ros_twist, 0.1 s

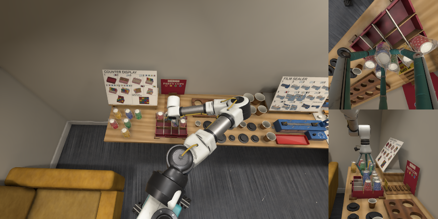R 214 -566 127, -3 -11 -99, 76 -64 5, 40, tips 0 -26 199, 22 13 199, -24 13 199. Base. Head -59 60. Camera 6 -69 1213, 26 -43 -86, -86 -52 0

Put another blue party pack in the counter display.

twist: {linear: {x: -0.014, y: -0.028, z: -0.105}, angular: {x: 0.20, y: -0.04, z: 0.01}}
gripper: {position: 0.025}
thumb: {thumb_x: 0.000, thumb_y: 0.000, thumb_z: 0.000}
index: {index_x: 0.000, index_y: 0.000, index_z: 0.000}
middle: {middle_x: 0.000, middle_y: 0.000, middle_z: 0.000}
cmd_vel: {linear: {x: 0.000, y: 0.000}, angular: {z: 0.00}}
head: {pan: 0.00, tilt: 0.00}
